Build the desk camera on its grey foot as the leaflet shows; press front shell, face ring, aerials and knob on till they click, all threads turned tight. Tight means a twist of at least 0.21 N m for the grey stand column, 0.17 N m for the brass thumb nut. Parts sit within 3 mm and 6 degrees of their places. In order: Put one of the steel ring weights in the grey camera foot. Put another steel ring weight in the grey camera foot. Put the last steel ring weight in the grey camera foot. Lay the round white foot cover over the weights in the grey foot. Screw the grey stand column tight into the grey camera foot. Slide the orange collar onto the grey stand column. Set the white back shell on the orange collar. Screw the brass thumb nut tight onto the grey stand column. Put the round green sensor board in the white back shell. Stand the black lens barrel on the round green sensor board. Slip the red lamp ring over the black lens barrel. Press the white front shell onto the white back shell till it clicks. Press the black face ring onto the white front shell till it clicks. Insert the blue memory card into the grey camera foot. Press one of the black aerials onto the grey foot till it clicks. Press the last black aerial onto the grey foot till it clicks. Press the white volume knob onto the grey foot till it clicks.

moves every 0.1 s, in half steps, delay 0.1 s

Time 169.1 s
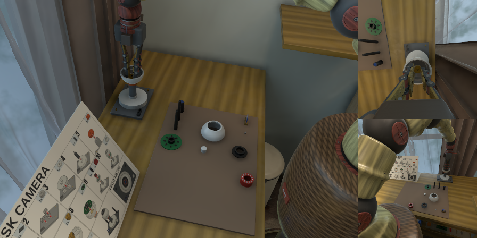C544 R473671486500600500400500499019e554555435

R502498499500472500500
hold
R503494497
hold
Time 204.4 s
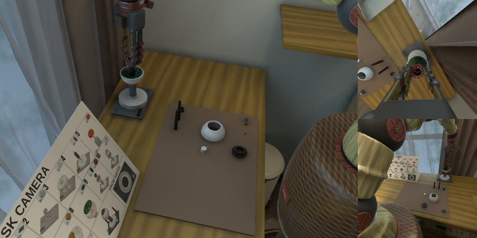C544 R473658485500600500424500565035e557549433

R503506497
R503506497
R502506499
R502506499
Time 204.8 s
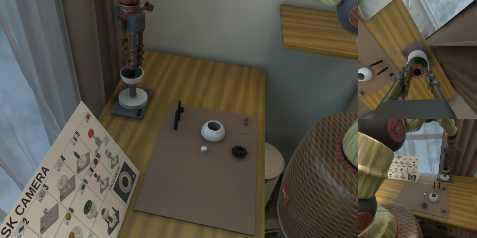C544 R473660485500600500424500565035e556550433

R502506499
R503506497
R503506497
R501506496
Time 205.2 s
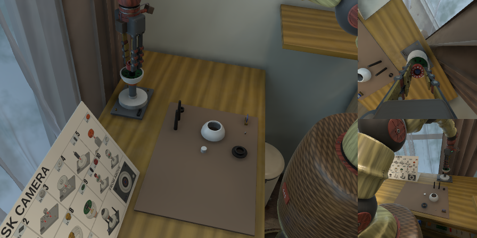C544 R473662485500600500424500565035e556551433

R501506498
R502508499
R503508497
R503506497
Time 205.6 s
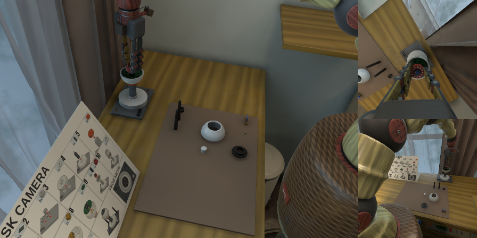C544 R473664485500600500424500565035e555552434

R503506497
hold
R502500499
hold
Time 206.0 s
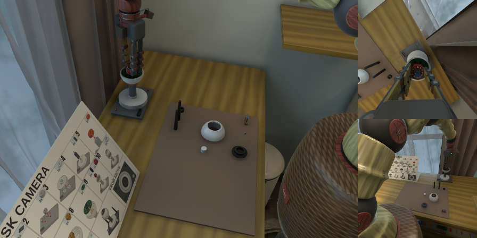C544 R473665485500600500424500565035e555553434

hold
R502496499500500500514
R502494499
hold
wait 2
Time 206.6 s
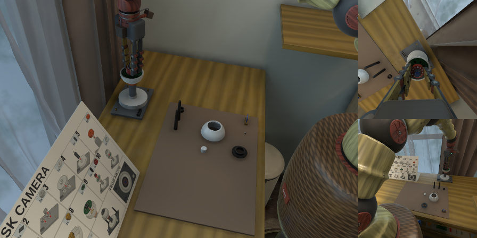C544 R473665485500600500424500565037e555553434

hold
hold
hold
R503478497
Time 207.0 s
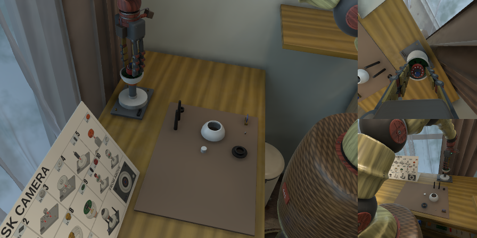C544 R473665485500600500424500565049e555553434

R506458495500500500540
R520448489502500501540
R542456477500500500540
R569468464500500500540
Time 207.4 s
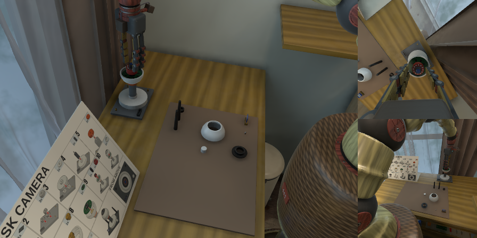C544 R475658484500600500424500565049e559545431

R588480457500502500540
R597492451500502500540
R598498449499500498540
R598506449499500498533
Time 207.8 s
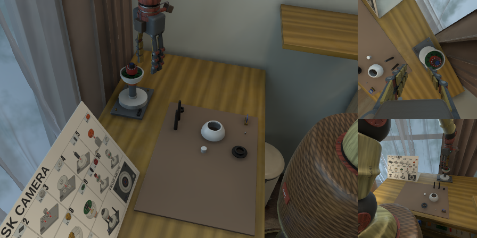C544 R496655474499600500425499566075e572530425

R597512451
R600516450
R598520449
R596526451
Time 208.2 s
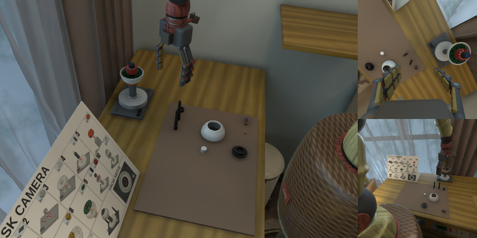C544 R514658465499600500425499566099e583521418

R593532452
R591538453
R588546455
R583558457
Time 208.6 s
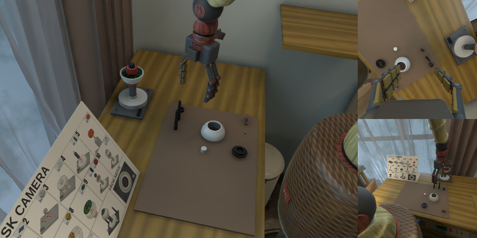C544 R535668454499600500425499566099e590518415

R573568463
R551572473
R532570484
R515556492
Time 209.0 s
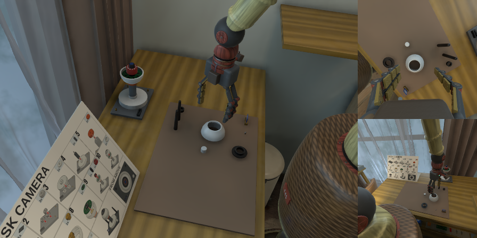C544 R546681448500600500425500566099e588523418

R506538495
R502516499
R502502499
hold
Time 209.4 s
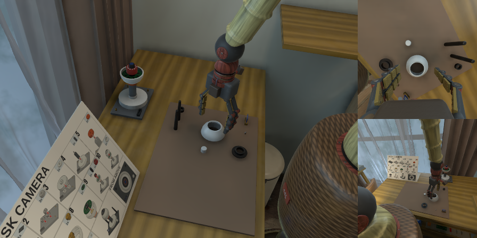C544 R547689448500600500425500566099e586526420

hold
R502510499
R502526499
R503540497
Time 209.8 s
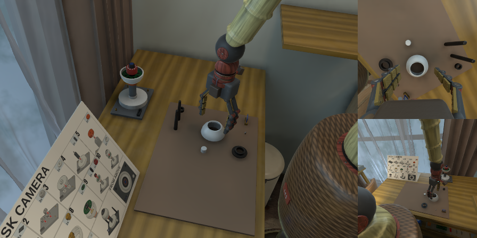C544 R547691448500600500425500566099e584528421

R501542498
R502536499
R502524499
R503510497
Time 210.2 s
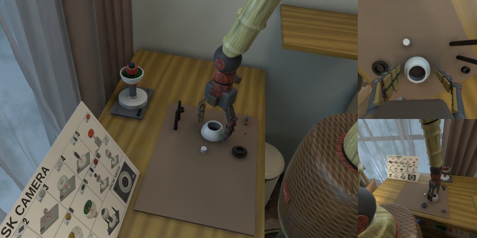C544 R547699448500600500425500566099e580534424

hold
hold
R502498499500502500471
hold
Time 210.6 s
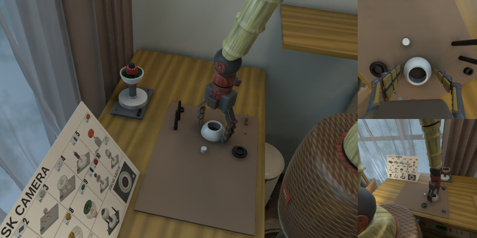C544 R547700448500600500425500566099e580534424

hold
hold
hold
hold
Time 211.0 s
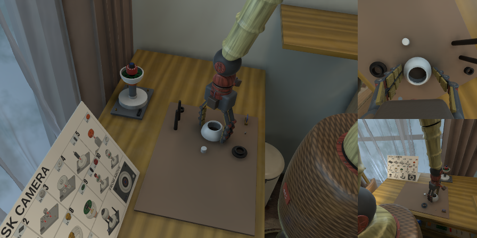C544 R547700448500600500425500566083e580534424

hold
hold
hold
hold
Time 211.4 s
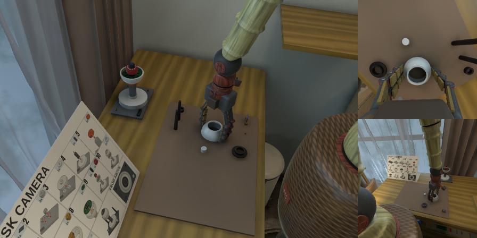C544 R547700448500600500425500566081e580534424

R501478498
R501454498
R496428501
R493412504
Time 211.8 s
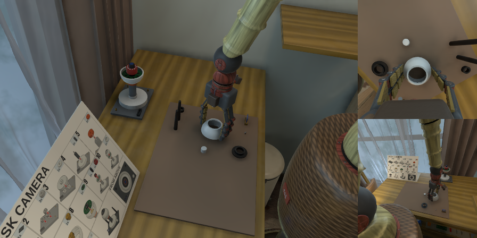C544 R547692448500600500425500566081e584528421

R478398510
R466396515
R454400522
R444404528500498500500
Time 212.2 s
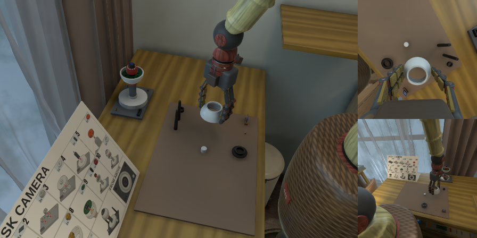C544 R542674450500600500425500566081e591518415

R437410532
R430416534
R425424537
R420430539
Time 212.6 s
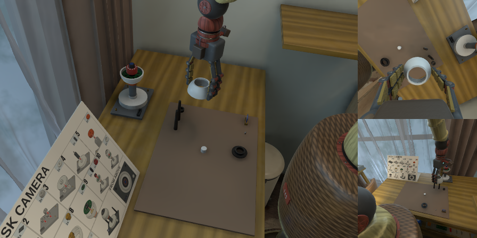C544 R528657457500600500425500566081e590515414

R417438541
R415442542
R412448543
R411454543
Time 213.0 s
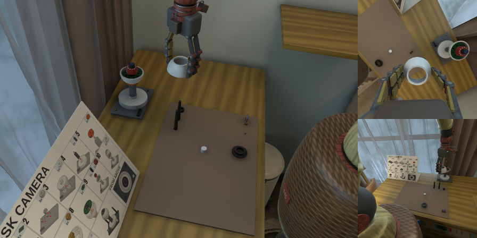C544 R510644467501600500425501566081e582519418

R410462545
R408470546
R405480547
R406494546
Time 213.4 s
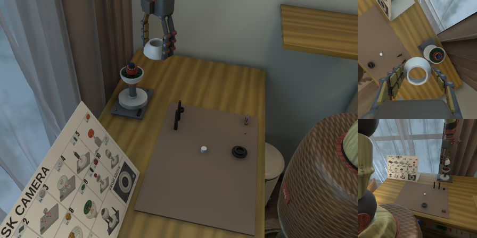C544 R490637477501600499425501566081e570529425

R420514539
R437536530501498502500
R464562517
R488582505
